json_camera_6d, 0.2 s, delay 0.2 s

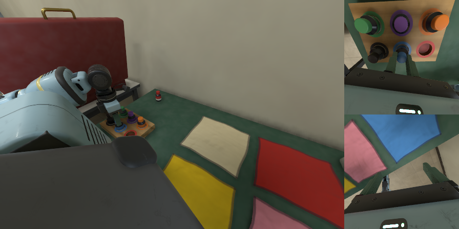R 413 374 -38, 1 76 65, 61 51 -61, 110. L -251 30 534, -1 77 64, 63 51 -59, 24. Base. Head 52 40. Camera 447, 0 -77 -64
{"right": {"position": [0.413, 0.374, -0.038], "rotation": [0.793, -0.400, 0.460, 0.610, 0.511, -0.606], "gripper": 0.110}, "left": {"position": [-0.251, 0.030, 0.534], "rotation": [0.779, -0.397, 0.485, 0.627, 0.506, -0.592], "gripper": 0.024}, "base": [0.000, 0.000, 0.000], "head": [0.906, 0.699]}

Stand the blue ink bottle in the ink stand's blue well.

{"right": {"position": [0.413, 0.374, -0.038], "rotation": [0.793, -0.400, 0.460, 0.610, 0.511, -0.606], "gripper": 0.110}, "left": {"position": [-0.251, 0.032, 0.536], "rotation": [0.779, -0.394, 0.487, 0.626, 0.503, -0.595], "gripper": 0.051}, "base": [0.000, 0.000, 0.000], "head": [0.905, 0.699]}
